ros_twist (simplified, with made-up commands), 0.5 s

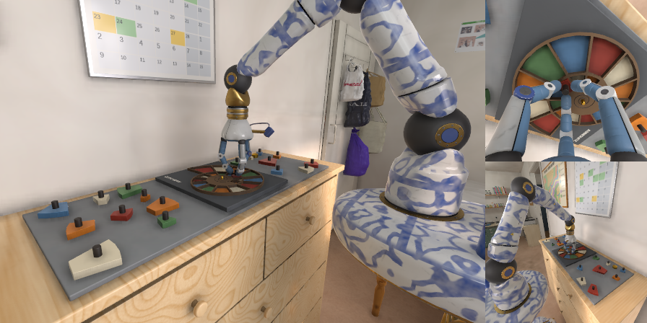R 490 154 52, 0 0 -100, -2 100 0, 19, tips 0 -18 147, 15 9 147, -15 9 147. Base. Camera 26 662 266, 63 -73 -27, -75 -66 2

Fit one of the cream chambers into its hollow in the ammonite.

twist: {linear: {x: 0.042, y: -0.067, z: 0.051}, angular: {x: 0.00, y: 0.00, z: 0.09}}
gripper: {position: 0.024}
thumb: {thumb_x: 0.000, thumb_y: -0.003, thumb_z: 0.000}
index: {index_x: 0.005, index_y: 0.004, index_z: 0.000}
middle: {middle_x: -0.003, middle_y: 0.002, middle_z: 0.000}
cmd_vel: {linear: {x: 0.000, y: 0.000}, angular: {z: 0.000}}
